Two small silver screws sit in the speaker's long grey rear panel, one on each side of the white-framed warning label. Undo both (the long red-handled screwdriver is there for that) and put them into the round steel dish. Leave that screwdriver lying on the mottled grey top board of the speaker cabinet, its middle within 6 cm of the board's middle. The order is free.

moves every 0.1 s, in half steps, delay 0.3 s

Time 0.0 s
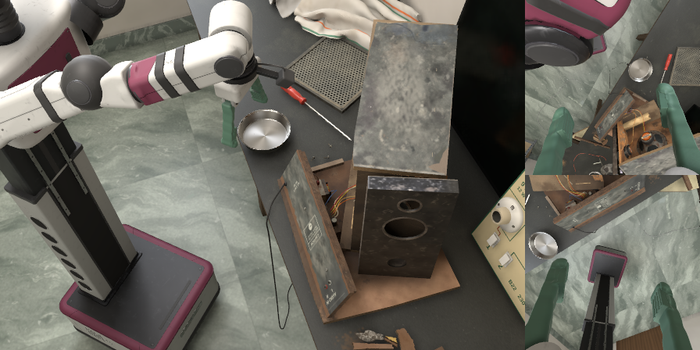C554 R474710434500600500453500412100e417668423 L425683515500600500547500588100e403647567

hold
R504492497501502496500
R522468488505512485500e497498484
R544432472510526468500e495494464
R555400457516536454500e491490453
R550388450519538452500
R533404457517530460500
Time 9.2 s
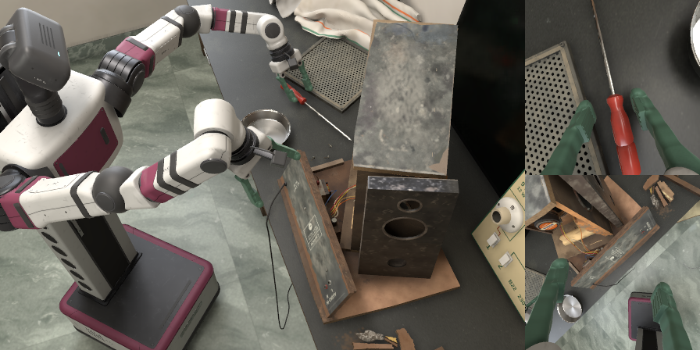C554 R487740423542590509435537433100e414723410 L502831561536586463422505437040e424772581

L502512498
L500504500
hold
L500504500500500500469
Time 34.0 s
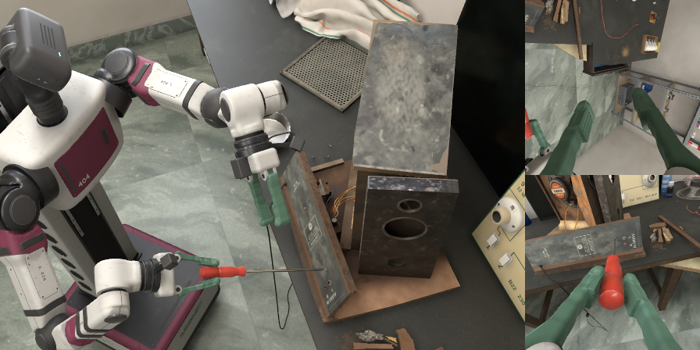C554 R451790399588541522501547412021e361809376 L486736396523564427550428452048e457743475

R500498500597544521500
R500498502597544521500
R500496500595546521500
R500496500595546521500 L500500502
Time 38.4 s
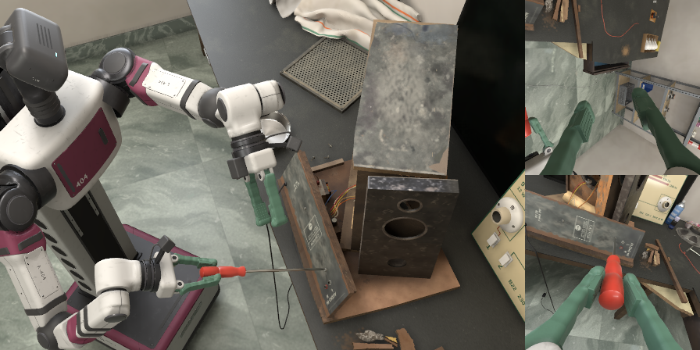C554 R451790400588542522527495404021e363809377 L484735396523565427550428452048e457743474

R511504502409458480500 L506502501
R511504502445474488500
R510504500481490495500 L506502499
hold
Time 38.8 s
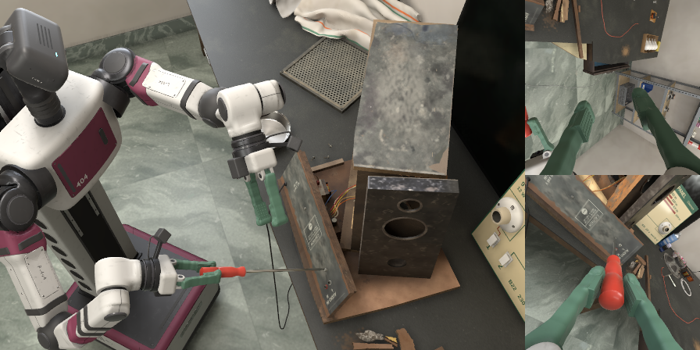C554 R451790400587543521543449426021e363809377 L484735396523565427550428452048e457743475

hold
R511502502458480492500
R511502502417462483500
R511504502405456479500
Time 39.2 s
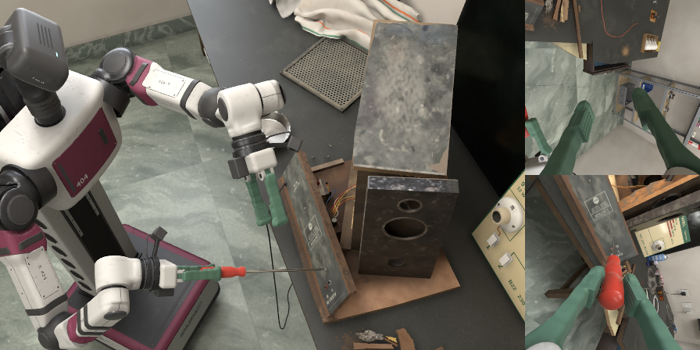C554 R451791400587544521548431446021e363809377 L485735396523565427550428452048e457743474

R510504500411458480500
R510504500443474486500
hold
R511504502496498499500
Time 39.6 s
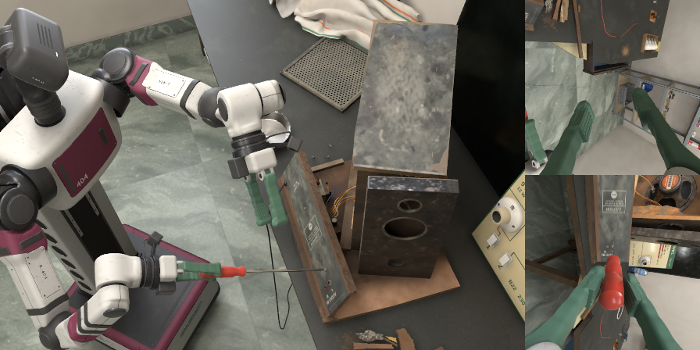C554 R451790400587545519546411497021e364809377 L485735396523564427550428452048e457743474

hold
hold
R506498501
R502496500
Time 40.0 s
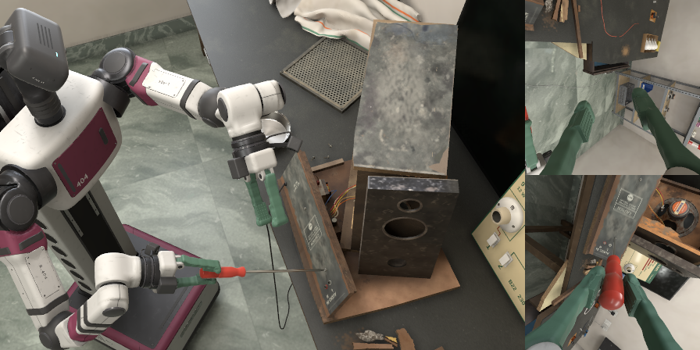C554 R451790400588544518540411524021e364809377 L484735396523565427550428452048e457743474

R504498501
R506500501 L500500502
R511502502
R513504502
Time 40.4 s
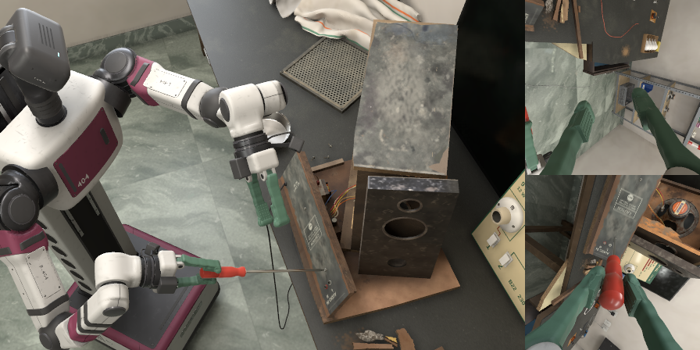C554 R451790399588545518540412524021e364808377 L485736396523565427550428452048e457743474

R513504502
hold
L506504501
R511504502
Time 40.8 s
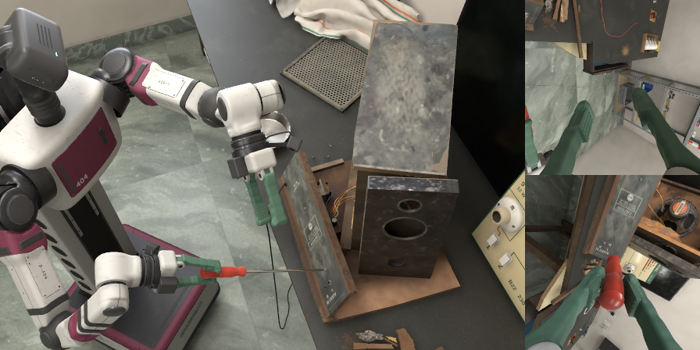C554 R451790399588545518540412525021e364809377 L484735396523564427550428452048e457743474

R511504502493498497500 L506502501
R511504502462482491500
R510502500428466483500
R510502500413460482500
R511502502411458480500
R511504502411458480500
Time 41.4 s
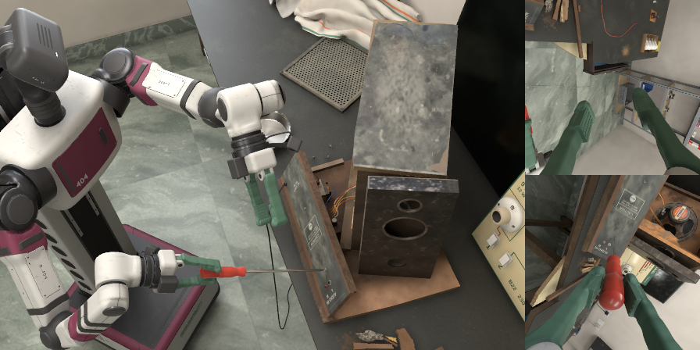C554 R451790399588544518536415538021e364809377 L484735396523565427550428452048e457743474

R510504500409458480500
R510502500409458478500
R510502500409458480500
R510504500409458480500
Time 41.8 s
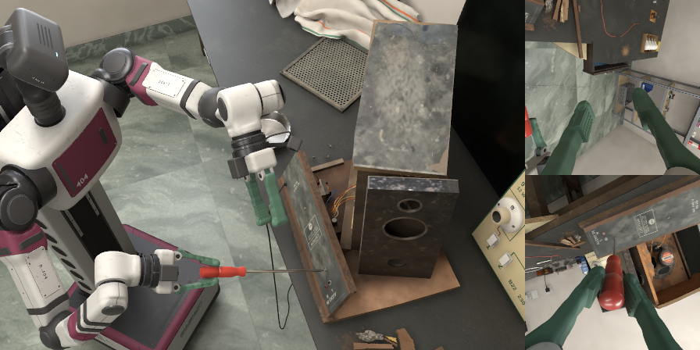C554 R451790399589543516505456590021e364809378 L484735396523565427550428452048e457743474

R510504500409458480500
R510504500409460480500
R510502500409460478500
R510502500409458478500
